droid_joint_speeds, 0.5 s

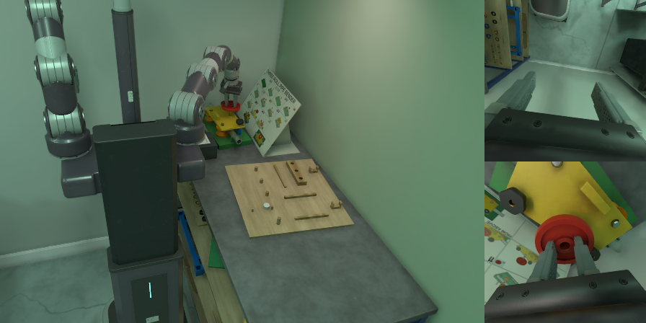R joints 33 73 0 48 0 48 -1, 564 -522 152, 16 -11 -98, 54 84 0, 31. L joints 4 4 12 111 0 53 -4, 385 210 367, 0 0 -100, 0 100 0, 94. Torso joints 900. Base. Camera -1131 79 1082, 76 -31 -58, -32 -94 8

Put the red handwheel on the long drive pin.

[0.00, 0.14, 0.01, -0.10, 0.00, -0.05, 0.01, 1.00, 0.00, 0.00, 0.00, 0.00, 0.00, 0.00, 0.00, 0.00, 0.000, 0.000, 0.000, 0.000]
